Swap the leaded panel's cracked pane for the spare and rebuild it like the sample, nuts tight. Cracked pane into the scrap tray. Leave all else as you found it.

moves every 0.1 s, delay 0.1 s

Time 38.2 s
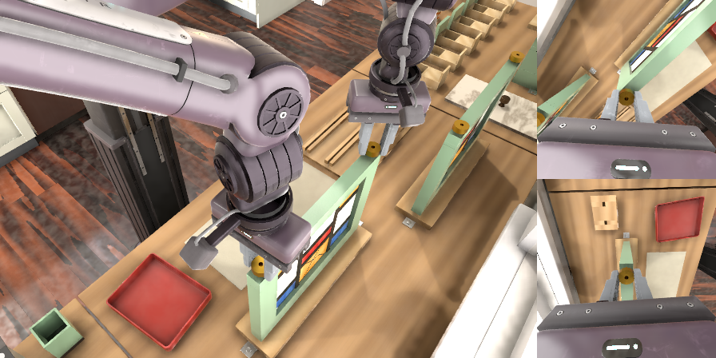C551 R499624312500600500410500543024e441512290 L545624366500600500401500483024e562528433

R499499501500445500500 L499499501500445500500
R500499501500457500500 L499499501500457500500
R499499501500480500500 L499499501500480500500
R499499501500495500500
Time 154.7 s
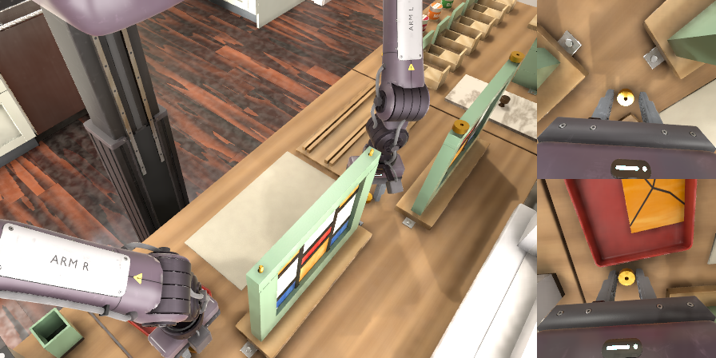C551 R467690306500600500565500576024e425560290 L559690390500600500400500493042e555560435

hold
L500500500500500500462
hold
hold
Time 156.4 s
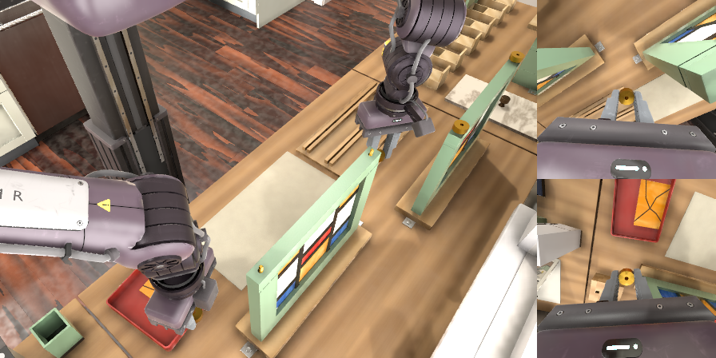C551 R474650307500600500523500597024e419535283 L555642384501600500403500476024e562535448

R513464503500469500500 L491454488500489500500e501483495
R514465503500469500500 L490456485500487500500e501483490
R514467503500468500500 L487463480500483500500e501481480
R514468503500467500500 L484471476500479500500e499478471
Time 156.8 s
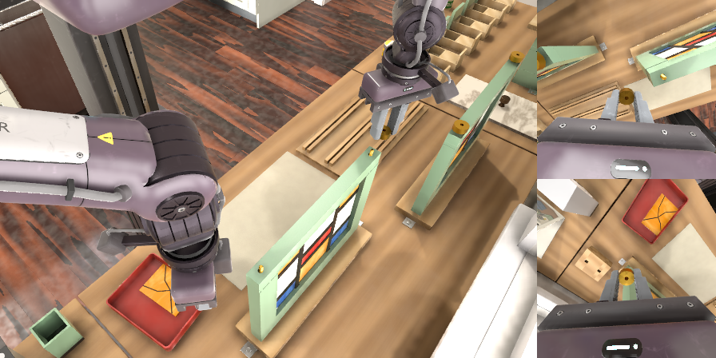C551 R480634308500600500475500597024e422525283 L552623378500600500409500458024e563527444

R514471503500465500500 L484483474500479500500e498482469
R515474503500464500500 L486494477500480500500e498493473
R516477504500462500500 L490505485500486500500
R517480505500461500500 L495512494499494500500
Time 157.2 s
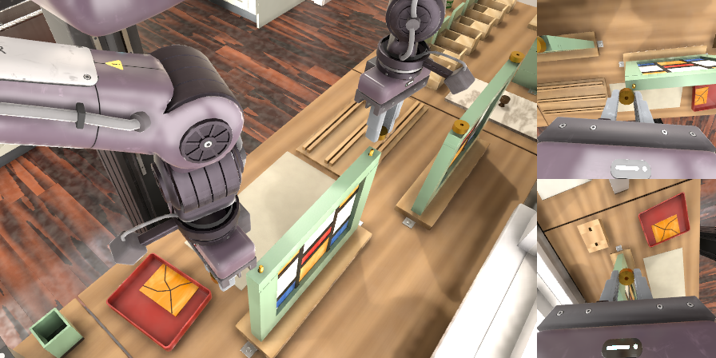C551 R487622309500600500428500570024e427517284 L546617367500600501426501433024e562523433

R517484505500461500500 L498509499499498500500
R517488505500461500500
R516495504500462500500
R514502503500465500500e520492508 L499500501
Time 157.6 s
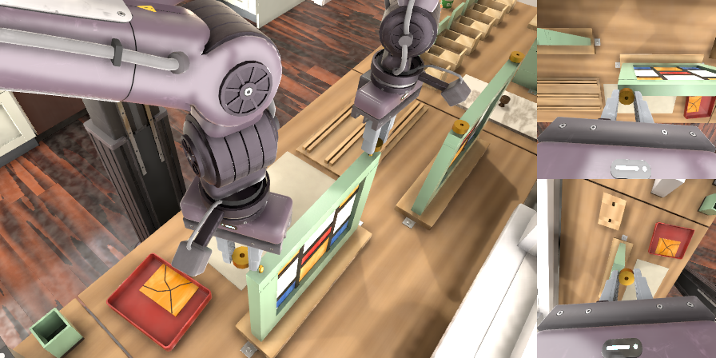C551 R495616311500600500401500517024e434512287 L545620366500600500428500430024e562524432

R510509502500475500500e519498507
R505512502500487500500
R501508501500495500500
hold
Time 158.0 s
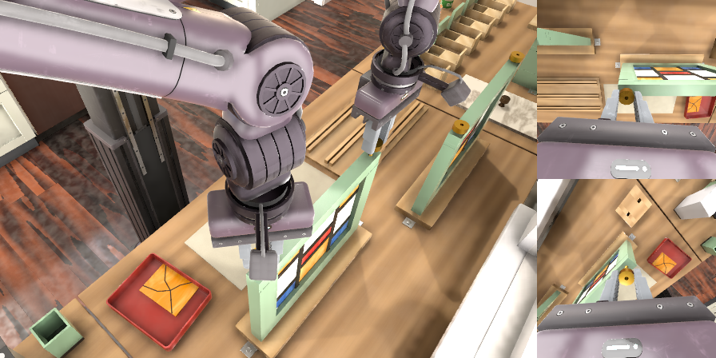C551 R499620312499600500401499485024e439512289 L545620366500600500428500430024e562524432

hold
R498499501
hold
hold
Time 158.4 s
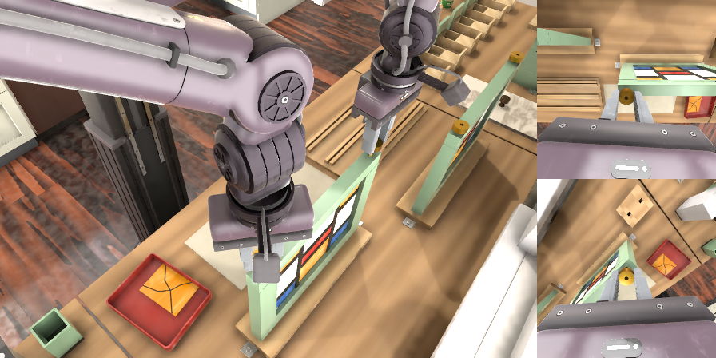C551 R498620312500600500401500484024e439512289 L545620366500600500428500430024e562524432

R499502500
R499504499500500499500 L499501501
R499505500 L499503501
R498505500 L499505501
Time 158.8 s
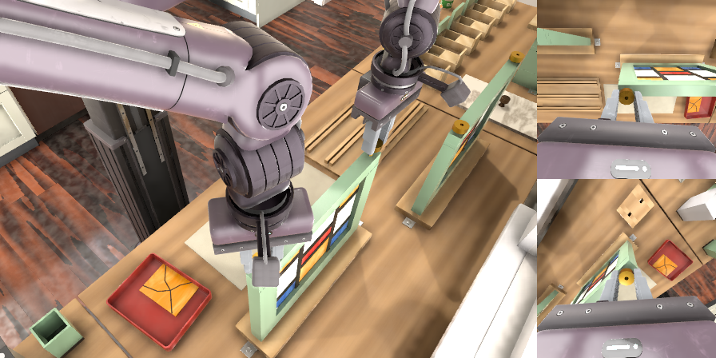C551 R499622311500600500401500484024e439513288 L545621366500600500428500430024e562525432

R499506500 L499506501
R499506501 L499506501
hold
L499501501
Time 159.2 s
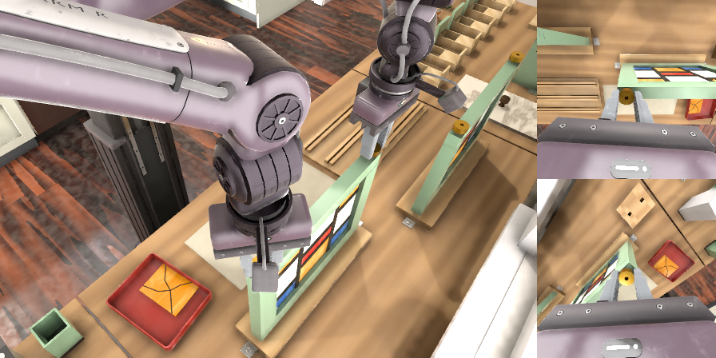C551 R499624311500600500401500484024e440514288 L545623366500600500428500430024e562526432

hold
hold
R499501501500523500500 L500501501500523500500
R498501501500547500500 L500501501500547500500e499491494
R498501501500555500500 L500501501500555500500
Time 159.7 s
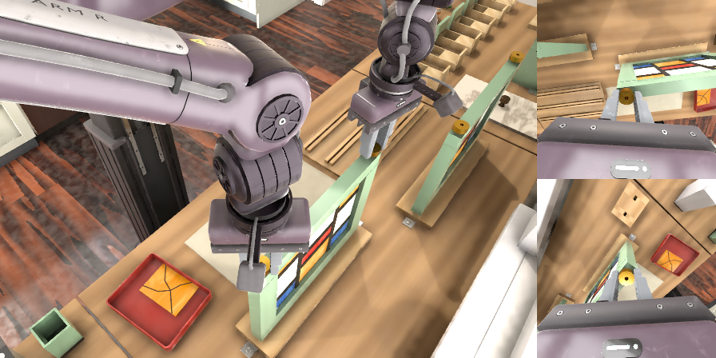C551 R498624311500600500402500519024e439517288 L545623366500600500409500459024e562524431

R499501501500555500500 L500501501500555500500
R499501501500555500500 L500501501500555500500e497488492
R499501501500556500500 L500501501500556500500
R499501501500556500500e498511498 L500501501500556500500
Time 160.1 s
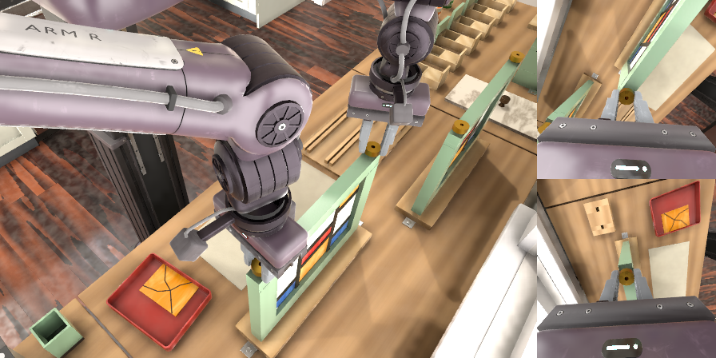C551 R498624312500600500449500586024e437522286 L545623366500600500409500541024e561519429

R499501501500556500500 L500501501500555500500
R499501501500556500500 L500501501500555500500
R499501500500556500500 L500501501500556500500e496489492
R499501500500555500500 L500501501500556500500
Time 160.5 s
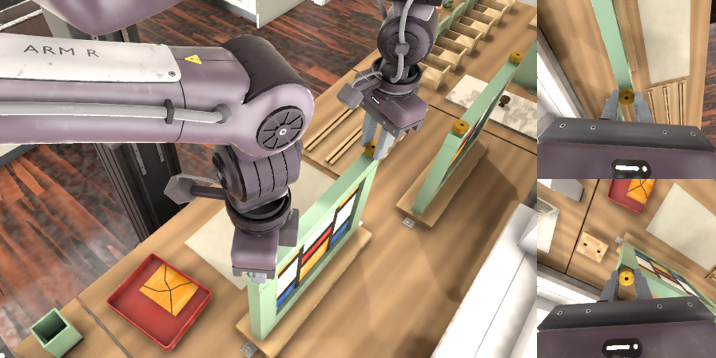C551 R498624312500600500530500595024e435527285 L545623366500600500470500595024e559514427

R499501500500555500500e500509500 L500501501500555500500e498497495
R499501500500556500500e502500501 L500501501500555500500e500503498
R499501500500556500500e502499501 L500501501500556500500e500502498
R499501500500556500500 L500501501500556500500e500502498
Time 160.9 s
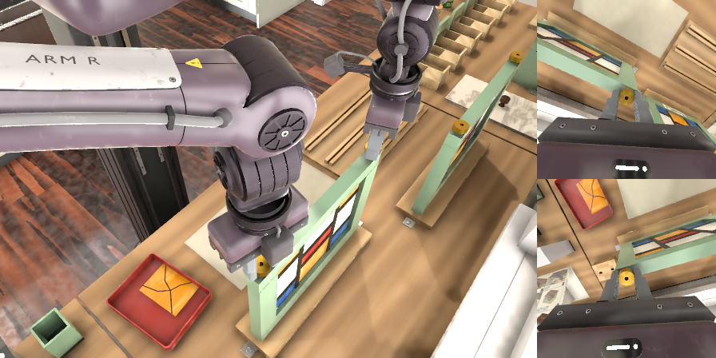C551 R498624312500600500591500541024e435528285 L545623366500600500552500586024e559513426

R499501500500556500500e502501501 L500501501500555500500e500503498
R499501500500556500500e502499501 L500501501500555500500e500503498
R499501500500556500500e501502500 L500501501500555500500e500502498
R499501500500556500500e501501500 L500501501500555500500
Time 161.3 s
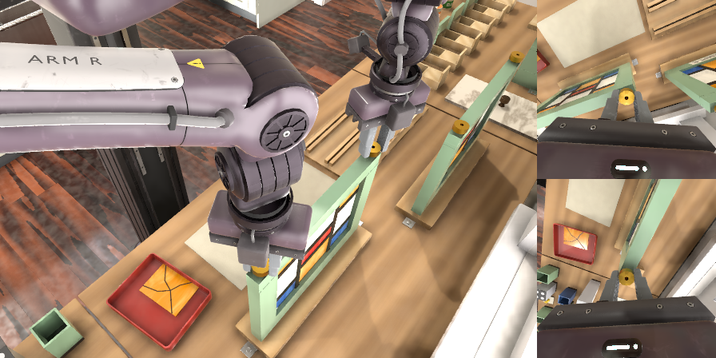C551 R499624312500600500591500458024e435529285 L545624366500600500598500518024e559513426

R499501500500556500500 L499501501500556500500e500501498
R499501500500555500500e501502500 L499501501500556500500
R499501500500555500500e501498500 L499501501500555500500e501503500
R499501500500556500500 L499501501500555500500
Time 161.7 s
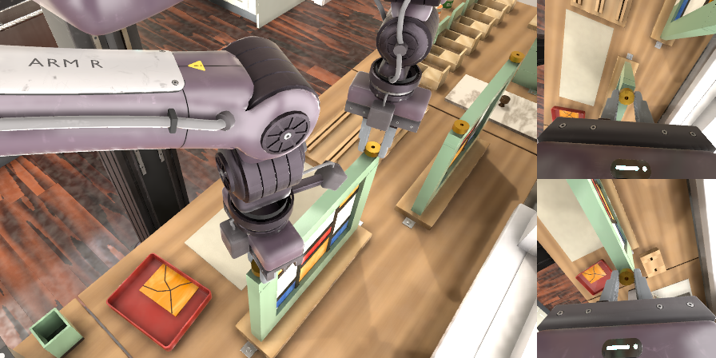C551 R499624312500600500530500404024e435529285 L545624366500600500579500438024e559513426

R498501500500556500500e501502500 L500501501500555500500e501505500
R498501500500556500500e502498502 L500501501500556500500
R498501500500552500500 L500501501500552500500
R498501500500532500500 L500501501500532500500
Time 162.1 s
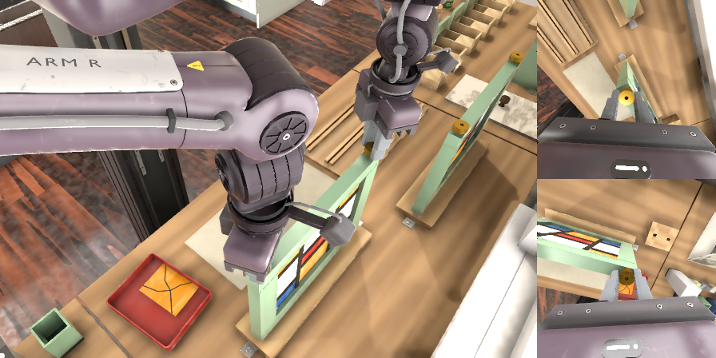C551 R499624312500600500450500414024e435529285 L545624366500600500508500400024e558511426

R498501500500511500500 L500501501500511500500
hold
hold
R499501500500500500510 L500501501500500500510
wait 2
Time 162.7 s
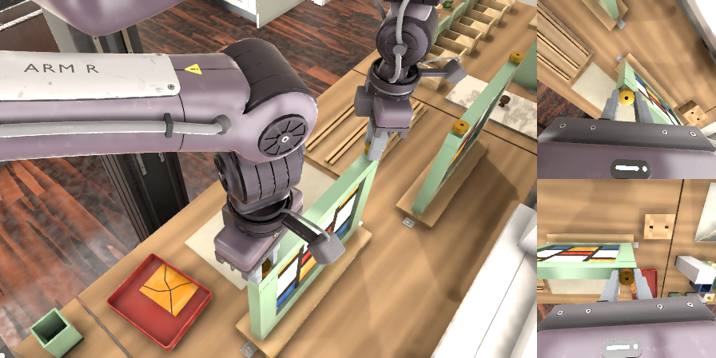C551 R499624312500600500442500419024e435530285 L545624366500600500498500400024e558511425

hold
hold
hold
R498499502500488500500 L498499501500487500500
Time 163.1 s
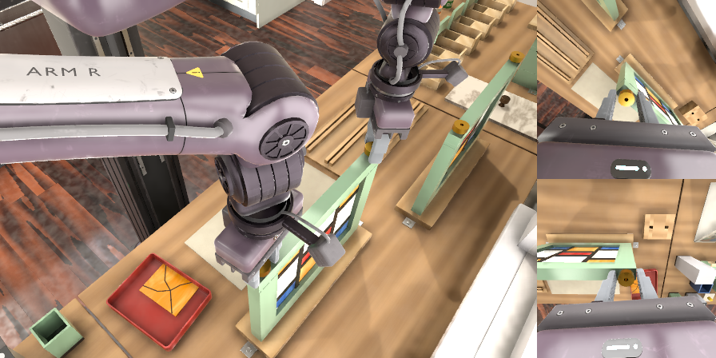C551 R499625311500600500442500419034e434530285 L545624366500600500498500400034e558511425

R498499502500465500500e505492501 L498499501500465500500
R499499501500450500500 L499500502500450500500
R499499501500446500500 L500500501500445499500
R499499501500445500500e505491502 L500500501500445500500
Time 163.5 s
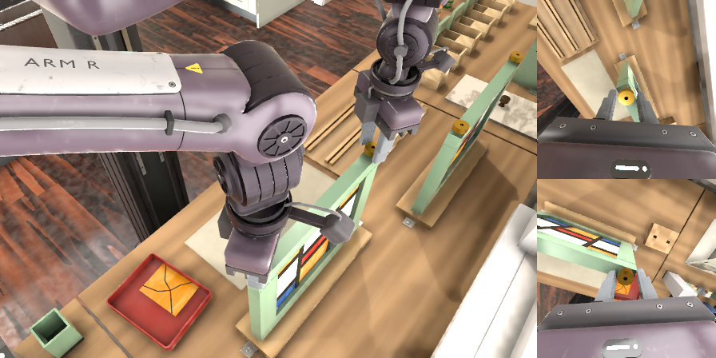C551 R498625311500600501494501400034e436527285 L545624366500600500552500415034e560516427

R499499501500445500500 L499500501500445500500
R499499501500445500500e506488503 L499499501500445500500e502510502
R499499501500445499500 L499499501500445499500
R499499501500445499500 L499500501500445499500
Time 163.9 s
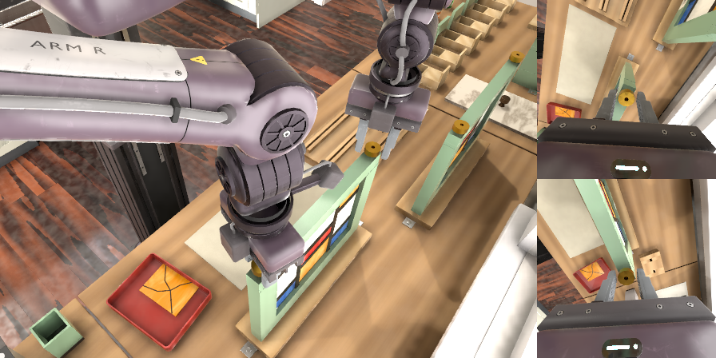C551 R499624311500600500571501429034e437522286 L545624366500600500599500483034e561521430

R498500501500445500500e509489505 L499500501500445500500
R499500501499445500500 L499500500500445500500
R500499501500445500500 L499500501500445500500
R500499501500445500500e507488505 L499499501500445500500e501508501
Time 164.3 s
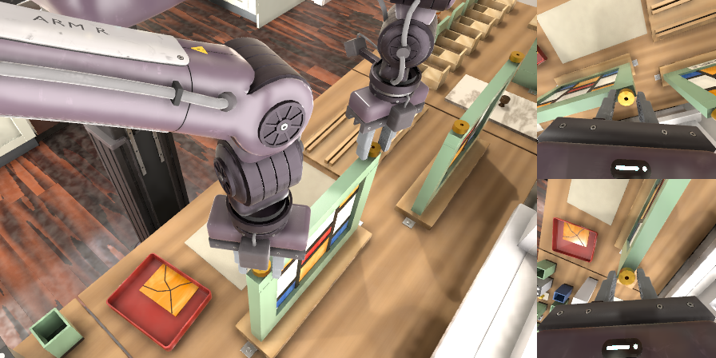C551 R498625312500600500600500506034e439517288 L545624366500600500578500562034e562526432

R499499500500445499500 L499499501500445500500
R498499501500445500500e503495502 L499499501500445499500
R498499501500445500500 L498500501500445499500e500503498
R499499500500445500500e502502500 L499500500500446500500e500498497
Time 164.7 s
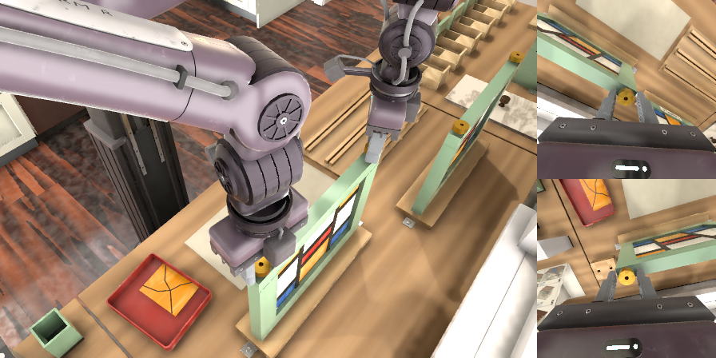C551 R498624312500600500562500579034e441513289 L545624366500600500505500600034e562529433

R499499500500446500500 L499500500500446500500
R499500501500446500500e501503500 L499499500500445500500e500500497
R499500501500445500500 L499499501500445500500e500499498
R499499501500445500500e500503499 L499499501500445500500
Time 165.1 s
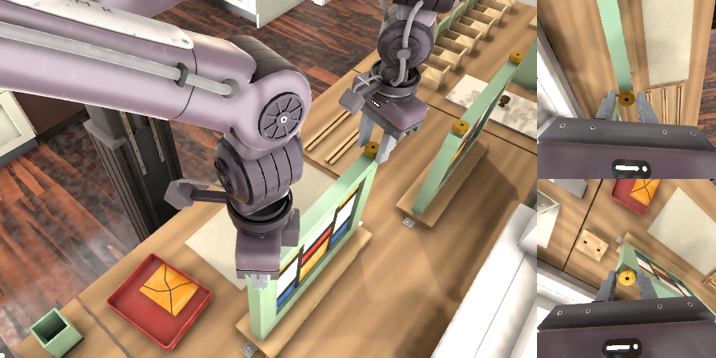C551 R499624312500600500482500598034e441513289 L545624366500600500429500570034e562529432

R499498501500445500500 L499500502500445500500e499499497
R499500500500445500500e500502499 L499500501500445500500
R499500500500444500500 L499499500500445500500e500503498
R499500500500445500500 L499500501500445500500e500499498
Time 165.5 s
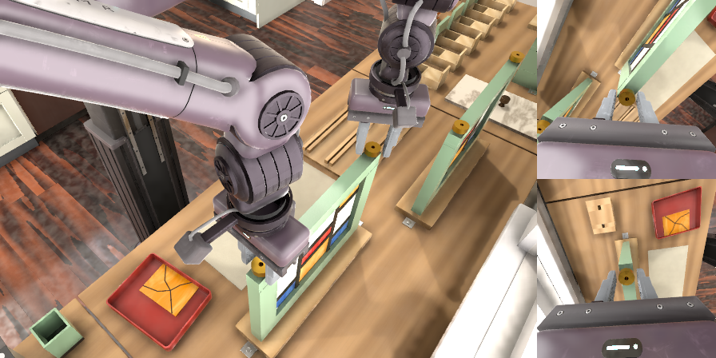C551 R499624311500600500415500552034e441513289 L545624366500600500400500494034e562529433

R499499501500445500500 L499499501500445500500
R499499502500458500500 L499499501500457500500e499503499
R499499501500480500500 L499500502500480500500
L499499500
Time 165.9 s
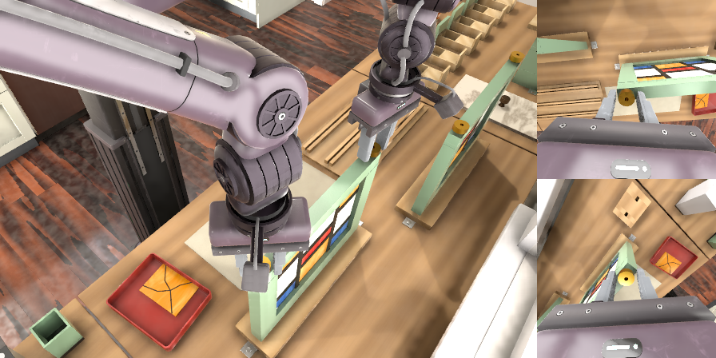C551 R499624312500600500401500488034e443509291 L545624366500600500426500433034e562530433

L499499500500500500500
hold
R499499501500500500466 L499499501500500500466
R499499501
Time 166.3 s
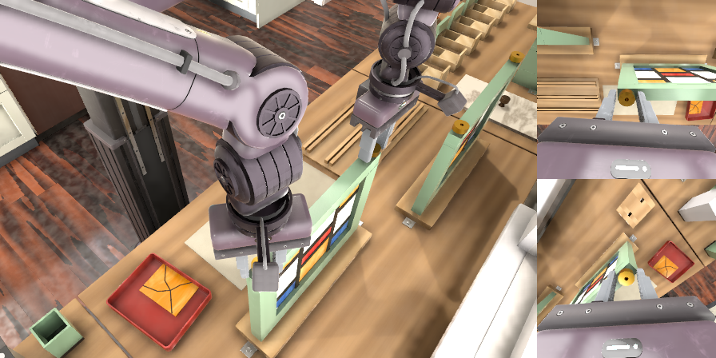C551 R498624311500600500401500484034e443509291 L545624366500600500428500430034e562529433

hold
hold
hold
hold
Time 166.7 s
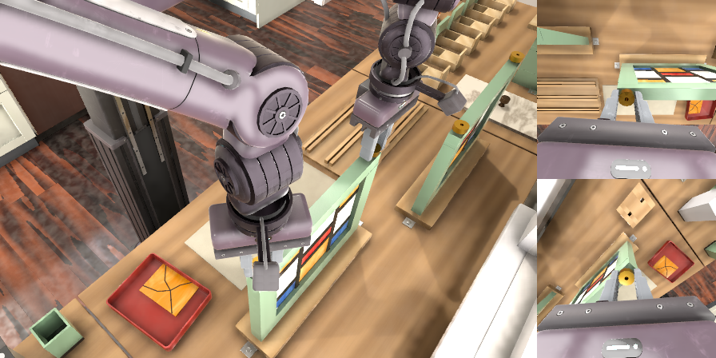C551 R499624312500600500401500484024e443509291 L545624366500600500428500430024e562529433

hold
hold
R499499500500513500500 L499500501500513500500
R499499501500536500500 L499500501500535499500
R499499501500550500500 L499500501500550499500
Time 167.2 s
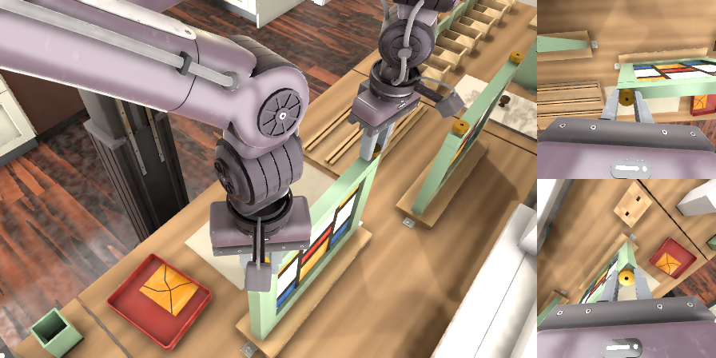C551 R499624312500600500400500510024e442511290 L545624366500600500413500450024e562529432

R499499501500554500500 L499500501500554500500e499490494
R499499501500555500500 L499500500500555500500
R499499500500555500500 L499500500500555499500
R499499500500555500500 L499500500500555500500e499489495
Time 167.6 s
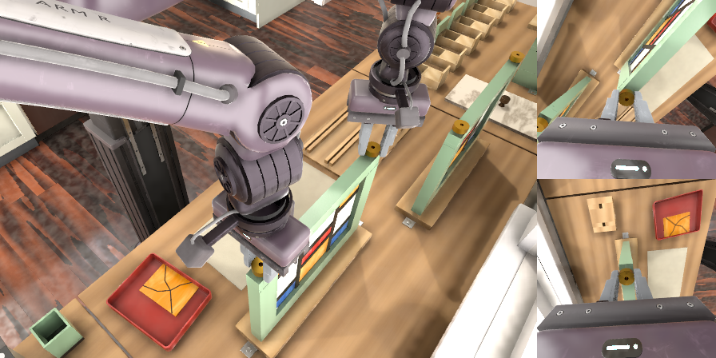C551 R498624312500600500440500580024e439517288 L545624366500600500405500531024e562524431

R499499500500555500500 L499500500500555500500
R499499500500555500500 L499500500500555500500
R499500500500555500500 L499500500499555500500e497487494
R499500500500556500500e499508499 L499500500499555500500
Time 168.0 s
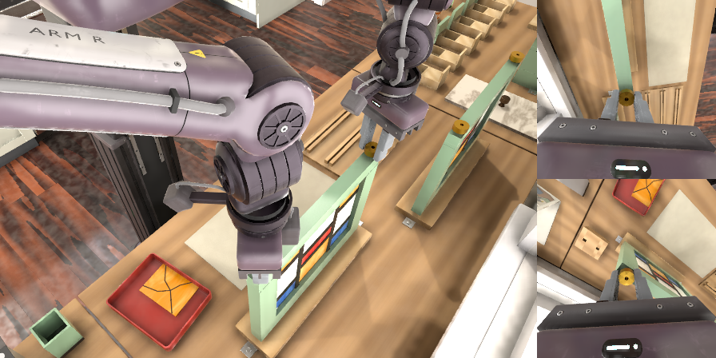C551 R498624312500600500520500598024e437523286 L545624366500600500460500592024e561519429

R499500500500555500500 L499500500500555500500
R499500500500555500500 L499500500500555500500
R499500500500555500500 L499500500500555500500
R499500500500555500500 L499500500500555500500e498495495
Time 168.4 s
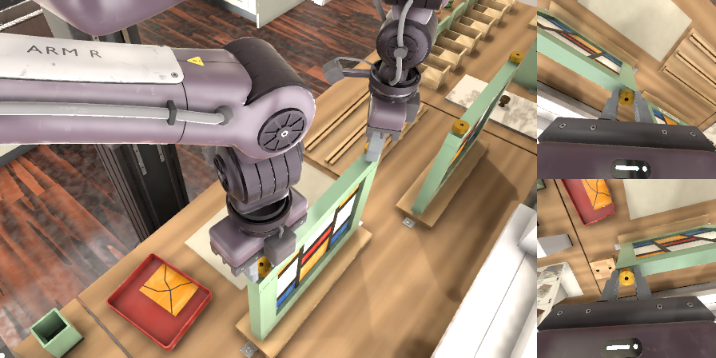C551 R498624312500600500587500549024e435527285 L545624366500600500542500591024e559514426

R499500500500555500500 L499500500500556500500
R499500500500555500500e503500501 L499500500500556500500e500502498
R499500500500555500500 L499500500500555500500
R499500500500555500500e501503500 L499500500500555500500e501503500
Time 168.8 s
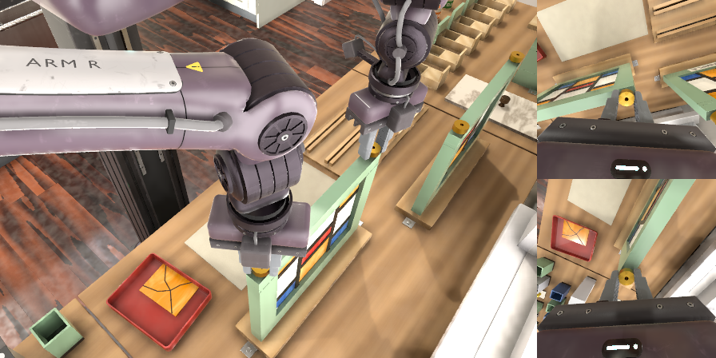C551 R499624312500600500595500468024e435529285 L545624366500600500596500528024e559513426

R499500500500555500500e503498501 L499500500500555500500
R498500500500555500500e503498501 L499500500500555500500e500503498
R498500500500556500500 L499500500500555500500
R498500500500555501500e503500501 L499500500500555500500e501503500
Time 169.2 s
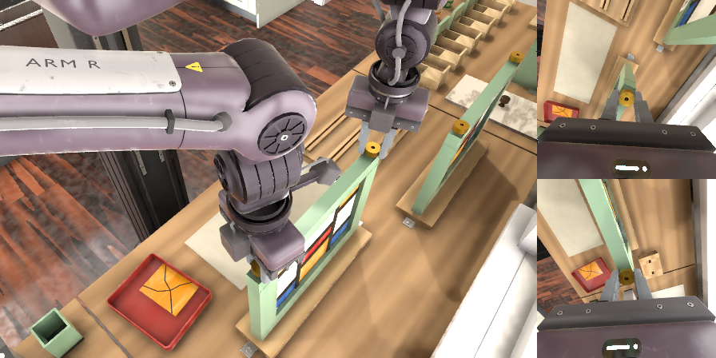C551 R499624312500600500538500408024e435530285 L545625366500600500585500447024e559513426

R498500500500555500500 L499500500500555500500
R498500500500555500500e502504499 L499500500500555500500
R498500500500555500500 L499500500500555500500
R498500500500542500500 L499500500500542500500
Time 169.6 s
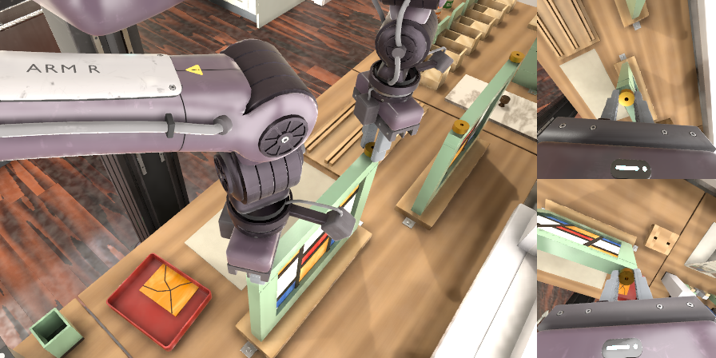C551 R499624312500600500456500410024e434531285 L545625366500600500516500401024e558510425

R498500500500520500500 L499500500500520500500
R498500500500505500500 L499500500500505500500
hold
hold
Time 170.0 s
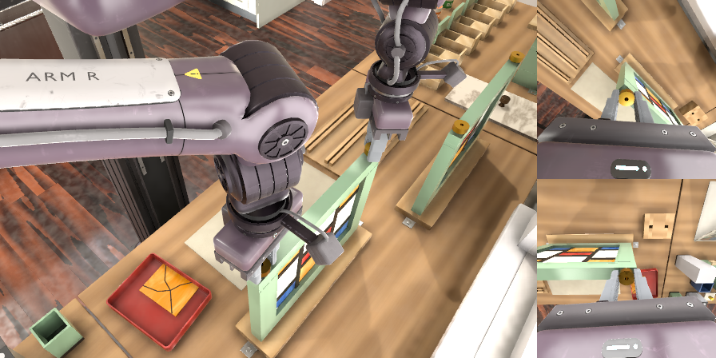C551 R499624312500600500441500419024e434532285 L545625366500600500498500400024e557509424

R498500500500499500510 L499500500500500500510
hold
hold
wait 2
R500499501500500500500
